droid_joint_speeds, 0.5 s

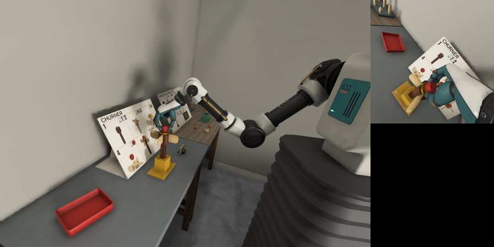R joints 35 1 91 4 -89 -4, 592 -231 235, 0 -1 -100, 100 8 0, 24, tips 16 28 124, 23 66 125, 6 67 125, -10 43 56, -22 41 51. Torso joints 443. Base. Camera 474 477 563, 3 -92 -38, -99 -8 11

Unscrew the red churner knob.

[0.46, 0.32, -0.72, 1.26, -0.45, -1.75, 0.91, -0.003, -0.001, -0.001, 0.000, 0.000, 0.000, 0.000, 0.000, 0.000, 0.000, 0.000, 0.000, 0.000, 0.000, 0.000, 0.000, 0.000, 0.000, 0.000]
